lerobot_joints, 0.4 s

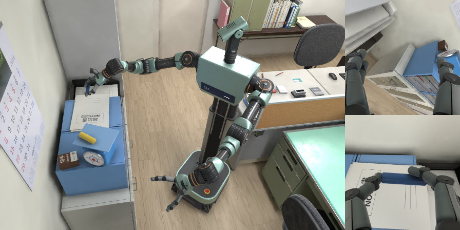R joints 30 60 98 26 -89 128, 576 -635 382, 53 -56 -63, -68 -73 6, 62, tips 0 -45 145, 12 18 143, -12 50 146. L joints 68 0 38 -137 64 -93, 834 96 326, 60 -61 -53, -21 -75 63, 126, tips 0 75 145, 12 -74 147, -12 -74 147. Torso joints 869. Camera 1301 399 1390, -60 -36 -71, -56 83 6
{"right_j1.pos": 29.5, "right_j2.pos": 60.3, "right_j3.pos": 98.4, "right_j4.pos": 25.5, "right_j5.pos": -88.6, "right_j6.pos": 128.4, "right_grip.pos": 49, "right_thumb_x.pos": 0.0, "right_thumb_y.pos": -45.0, "right_thumb_z.pos": 145.2, "right_index_x.pos": 11.5, "right_index_y.pos": 17.7, "right_index_z.pos": 143.1, "right_middle_x.pos": -11.5, "right_middle_y.pos": 50.0, "right_middle_z.pos": 146.4, "left_j1.pos": 67.5, "left_j2.pos": 0.2, "left_j3.pos": 37.7, "left_j4.pos": -137.3, "left_j5.pos": 64.1, "left_j6.pos": -92.5, "left_grip.pos": 100, "left_thumb_x.pos": 0.0, "left_thumb_y.pos": 75.1, "left_thumb_z.pos": 145.5, "left_index_x.pos": 11.5, "left_index_y.pos": -74.1, "left_index_z.pos": 146.5, "left_middle_x.pos": -11.5, "left_middle_y.pos": -74.1, "left_middle_z.pos": 146.5, "t1.pos": 869.1}

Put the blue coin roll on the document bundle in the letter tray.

{"right_j1.pos": 18.7, "right_j2.pos": 71.4, "right_j3.pos": 93.6, "right_j4.pos": 29.1, "right_j5.pos": -86.3, "right_j6.pos": 143.9, "right_grip.pos": 37, "right_thumb_x.pos": 0.0, "right_thumb_y.pos": -22.0, "right_thumb_z.pos": 141.7, "right_index_x.pos": 11.5, "right_index_y.pos": 18.2, "right_index_z.pos": 142.8, "right_middle_x.pos": -11.5, "right_middle_y.pos": 15.5, "right_middle_z.pos": 142.1, "left_j1.pos": 67.6, "left_j2.pos": 0.2, "left_j3.pos": 37.5, "left_j4.pos": -137.3, "left_j5.pos": 64.0, "left_j6.pos": -92.6, "left_grip.pos": 100, "left_thumb_x.pos": 0.0, "left_thumb_y.pos": 75.2, "left_thumb_z.pos": 145.4, "left_index_x.pos": 11.5, "left_index_y.pos": -74.1, "left_index_z.pos": 146.5, "left_middle_x.pos": -11.5, "left_middle_y.pos": -74.1, "left_middle_z.pos": 146.5, "t1.pos": 869.1}
